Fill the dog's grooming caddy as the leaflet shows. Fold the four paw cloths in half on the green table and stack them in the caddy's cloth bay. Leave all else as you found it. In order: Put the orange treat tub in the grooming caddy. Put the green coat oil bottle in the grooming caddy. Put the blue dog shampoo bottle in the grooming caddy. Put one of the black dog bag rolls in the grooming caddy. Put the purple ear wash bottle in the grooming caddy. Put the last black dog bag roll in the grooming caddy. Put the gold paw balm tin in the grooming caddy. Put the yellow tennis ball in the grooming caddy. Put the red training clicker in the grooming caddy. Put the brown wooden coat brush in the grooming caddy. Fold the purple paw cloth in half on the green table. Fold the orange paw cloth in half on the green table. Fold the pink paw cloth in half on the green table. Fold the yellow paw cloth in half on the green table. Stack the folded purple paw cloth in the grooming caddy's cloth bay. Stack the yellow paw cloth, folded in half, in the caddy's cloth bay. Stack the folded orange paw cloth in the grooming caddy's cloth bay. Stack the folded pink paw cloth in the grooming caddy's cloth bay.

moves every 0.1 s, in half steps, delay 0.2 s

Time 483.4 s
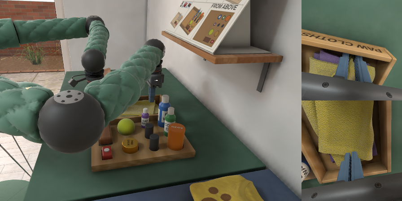C526 R506600452500600500473500596002e464552333 L450610440500600500475500597008e420537561

hold
L497498499
hold
hold
hold
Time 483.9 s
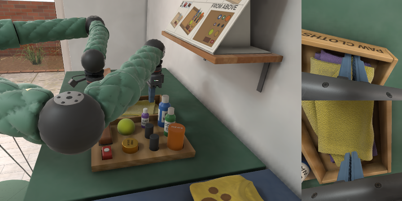C526 R506600452500600500473500596002e464552333 L450609440500600500475500597005e420537561

L499496498
L499492498
L501486497
L501480497
L504478495500496500500
L506478491500492500500
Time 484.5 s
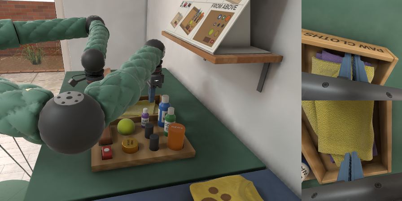C526 R506600452500600500473500596002e464552333 L451608439500600500475500597005e420536560

L508484490500490500500
L506490491500490500500
L505496492500490500500
L505496492500488500500
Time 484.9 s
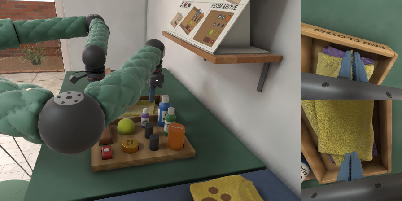C526 R506600452500600500473500596002e464552333 L452604437500600500471500596005e421535558

L505496492500488500500
L506496491500488500500
L506498491500488500500
L505498492500488500500
